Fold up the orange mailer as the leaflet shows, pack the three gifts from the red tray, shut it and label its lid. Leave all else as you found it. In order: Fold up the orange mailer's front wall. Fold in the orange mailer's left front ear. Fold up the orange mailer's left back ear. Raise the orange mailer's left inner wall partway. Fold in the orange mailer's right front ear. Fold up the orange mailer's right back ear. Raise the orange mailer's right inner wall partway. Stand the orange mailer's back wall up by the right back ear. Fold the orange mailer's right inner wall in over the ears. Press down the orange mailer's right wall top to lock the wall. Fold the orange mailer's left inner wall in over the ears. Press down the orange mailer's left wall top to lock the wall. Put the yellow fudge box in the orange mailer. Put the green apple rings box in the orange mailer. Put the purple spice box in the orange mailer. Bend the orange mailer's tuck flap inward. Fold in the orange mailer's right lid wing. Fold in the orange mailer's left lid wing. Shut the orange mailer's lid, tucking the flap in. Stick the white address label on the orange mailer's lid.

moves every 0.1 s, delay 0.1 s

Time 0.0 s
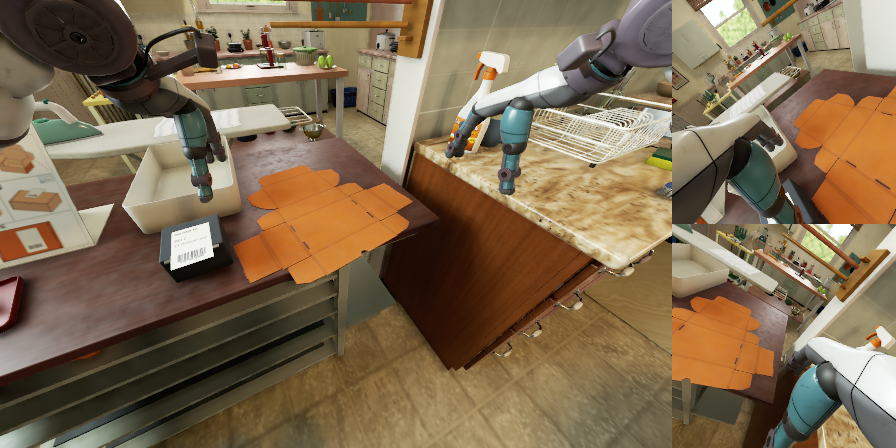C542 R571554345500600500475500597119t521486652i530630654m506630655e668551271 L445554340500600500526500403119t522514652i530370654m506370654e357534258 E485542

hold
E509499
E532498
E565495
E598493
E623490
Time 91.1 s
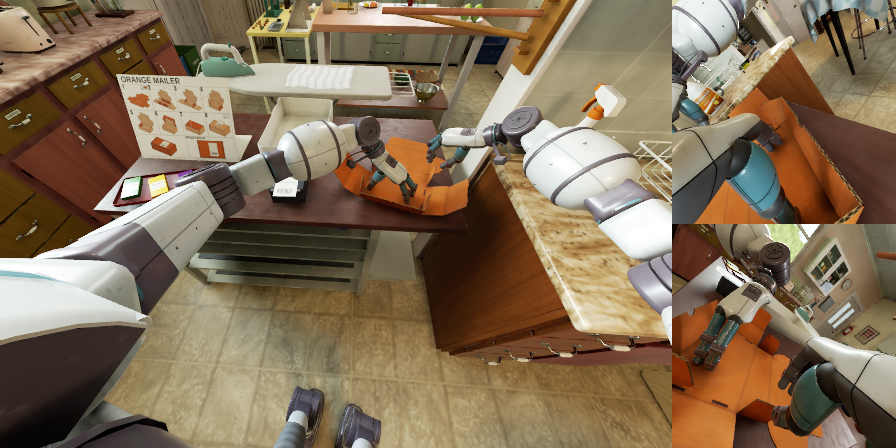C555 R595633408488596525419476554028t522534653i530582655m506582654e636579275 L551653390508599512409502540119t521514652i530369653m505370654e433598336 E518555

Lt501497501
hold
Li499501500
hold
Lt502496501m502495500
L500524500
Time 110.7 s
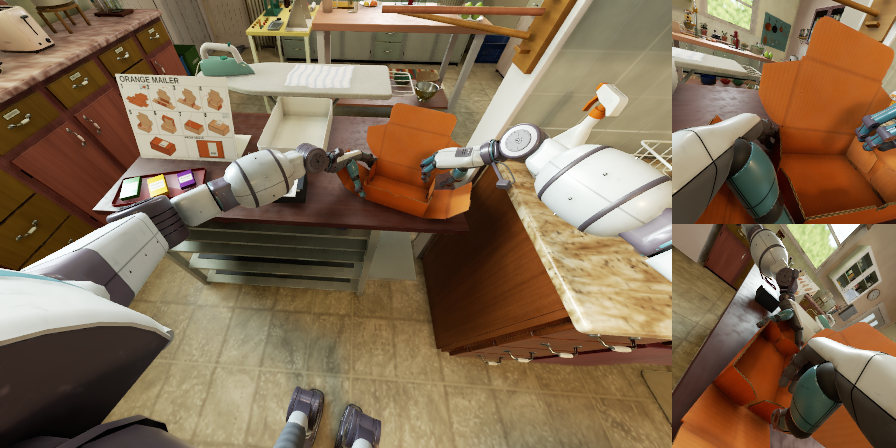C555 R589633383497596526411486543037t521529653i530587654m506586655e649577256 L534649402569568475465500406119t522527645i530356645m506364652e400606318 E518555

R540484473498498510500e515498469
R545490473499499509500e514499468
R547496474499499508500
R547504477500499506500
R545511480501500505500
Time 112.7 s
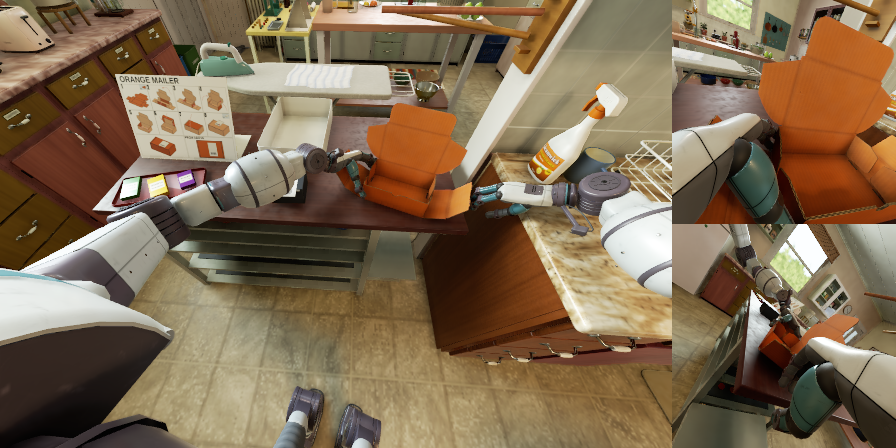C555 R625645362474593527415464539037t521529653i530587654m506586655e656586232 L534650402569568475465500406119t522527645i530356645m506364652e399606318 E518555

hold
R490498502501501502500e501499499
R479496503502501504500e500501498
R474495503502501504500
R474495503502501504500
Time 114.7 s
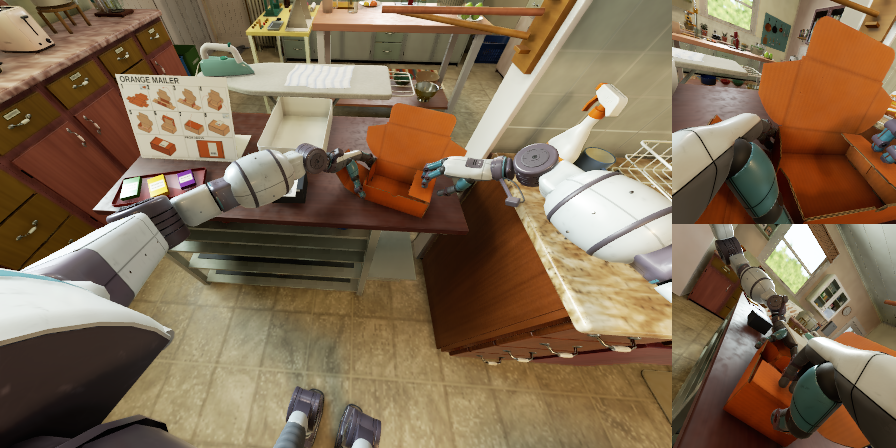C555 R583635377475593527416465541037t521529653i530587655m505587655e650583249 L534650402569568475465500406119t520526645i530356645m506364652e400607318 E518555

R499502502
hold
Ri500500499
R500501500499500499500i499499499 Lt501498501i500503502
R498506501497500494500 Lt501494502i499505502m500501500
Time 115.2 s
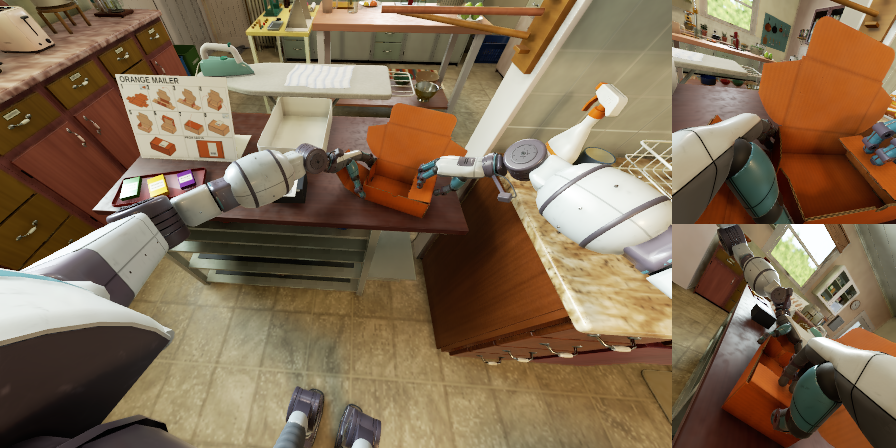C555 R582636378479595525414470542038t521529653i530589655m505587655e649582252 L534649402569568475465500406119t521526645i530356645m506364652e399607318 E518555

R497511502495501489500i500498500 Lt501490504i499508503m500503500
R498512504493501488500i500498500 Lt501488504i499509503m500504500
R500512505493500490500e494486521 Lt502489504
R501512505493500492500 Lt502489504i499506503m500504501
R501512506494500494500 Lt502490503
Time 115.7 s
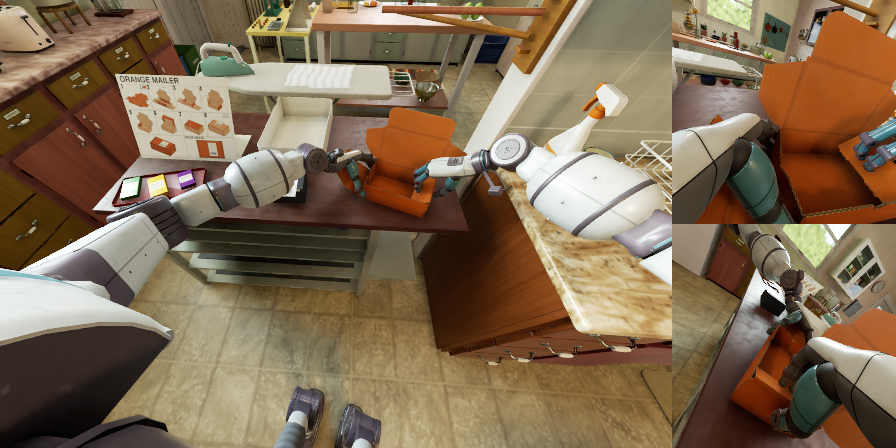C555 R582641379495599516411488544037t521529653i530586655m505587655e647576259 L534649402569568475465500406119t521522646i530359646m506366652e399606318 E518555

R502510506495500496500 Li499507503
R501509505495500497500
R502506503
hold
hold
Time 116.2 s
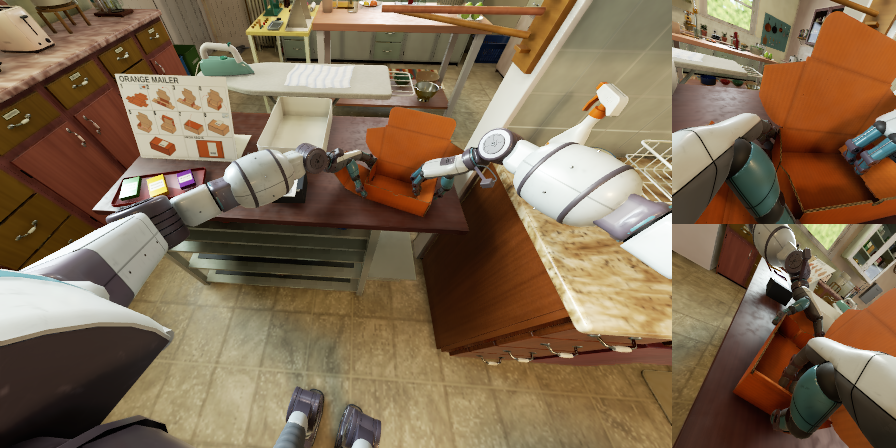C555 R583646381501600507410498545037t521529653i530586655m505587655e643575266 L534649401569568475465500406119t522519648i530358646m505366652e399606318 E518555

R500500500
hold
hold
hold
L500499500t499493502m501504501
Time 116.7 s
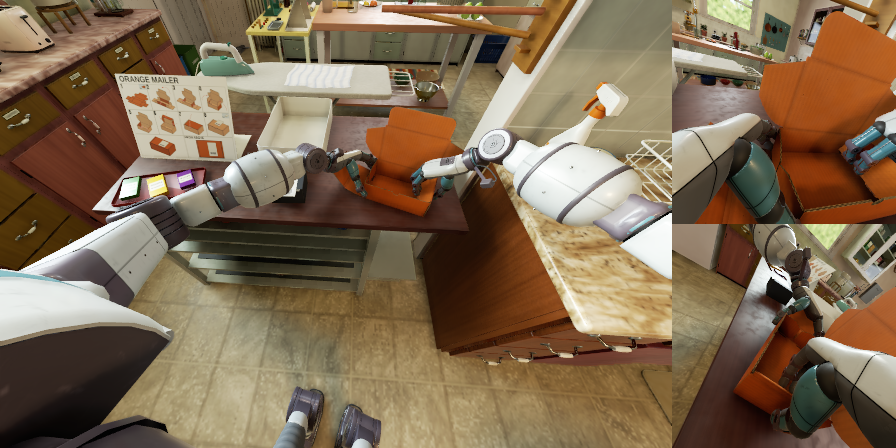C555 R583646381502600507410498545037t521529653i530587655m505587655e643575266 L534649401569568475465500406119t522519648i530357646m505366652e399606318 E518555

hold
hold
hold
R501502499500499499500t500503500m500496500
R502504499499499499500t500505500m500495500
R503504499499499499500m500499500
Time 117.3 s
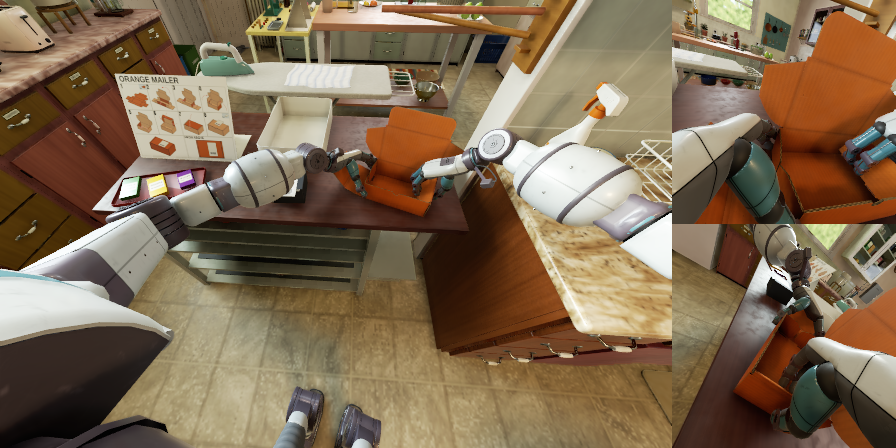C555 R583646381502600507410499544036t521530653i530587655m505587655e643575266 L534649401569568475465500406119t521519648i530358646m505366652e399606318 E518555

R502503499t500504500
R502502499t500504500
R503502499t500504500
R503501499t500504500
R502501499t500504500
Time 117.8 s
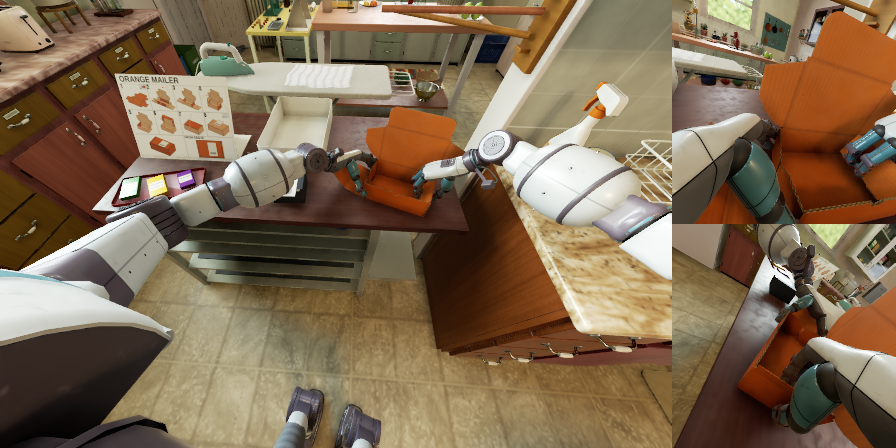C555 R584648380503600506410500543030t522536653i530587655m505586655e643575266 L534649401569568475465500406119t521519648i530358646m505366652e399606318 E518555

R502502499t500504500
R503502499t501511496i500490498m501494498
R503502498t502524491i500481495m501489496
R503501499t504533486i500474492m501485495
R502500499t504529487
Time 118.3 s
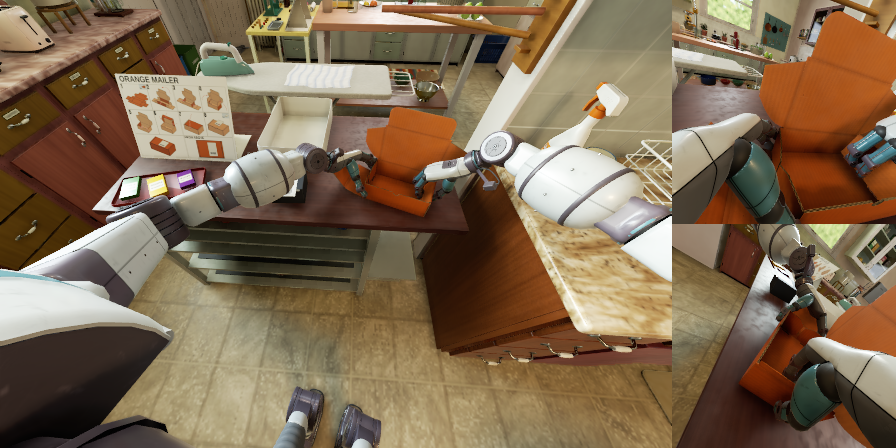C555 R585648380503600506410500543020t522544652i530584654m506585654e644575265 L534649401569568475465500406119t522519648i530358646m505366652e399606318 E518555

R500499500t504524490i499479493m500489496
R498499500500500500500t503519492i499481493m500490496 Lt502492502i499507503m502503501
hold
Rt504520492i499480492m501489496
hold
hold
